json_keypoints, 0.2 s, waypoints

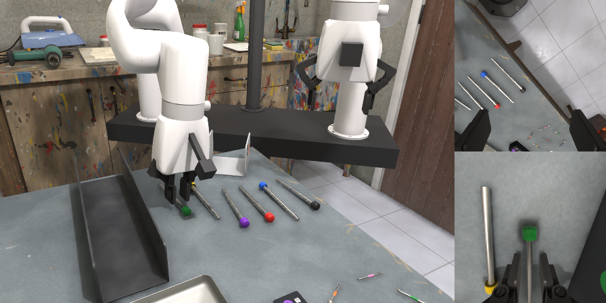R 590 -53 38, 9 -8 -99, 71 -69 12, 22. L 479 236 197, 0 0 -100, 0 100 0, 89. Camera 1122 154 389, -88 -18 -43, -21 98 1
{"right": {"points": [579.3, -42.7, 157.5, 574.4, -37.9, 35.8, 604.7, -67.2, 40.8]}, "left": {"points": [479.1, 236.2, 316.6, 479.1, 290.6, 196.6, 479.1, 181.7, 196.6]}}

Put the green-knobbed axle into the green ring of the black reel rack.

{"right": {"points": [578.7, -43.1, 148.0, 573.9, -38.2, 26.3, 604.5, -67.7, 31.4]}}
